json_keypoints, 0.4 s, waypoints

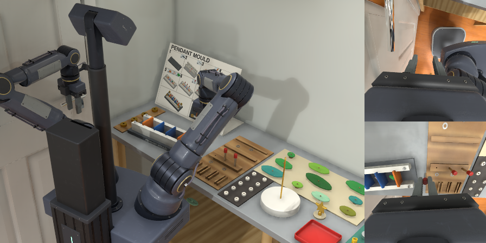R 463 -96 121, 0 0 -100, -9 -100 0, 13. L 182 341 214, 0 0 -100, -9 -100 0, 40. Camera -1077 -991 1236, 71 47 -52, 55 -84 0
{"right": {"points": [463.4, -95.8, 240.6, 464.6, -79.5, 120.6, 461.7, -112.1, 120.6]}, "left": {"points": [182.2, 340.6, 333.9, 179.7, 310.9, 213.8, 184.9, 370.5, 213.9]}}

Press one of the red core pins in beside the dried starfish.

{"right": {"points": [476.5, 64.7, 255.4, 477.2, 74.7, 135.4, 475.4, 54.8, 135.4]}, "left": {"points": [182.7, 341.5, 333.4, 180.1, 311.4, 213.4, 185.3, 371.6, 213.4]}}
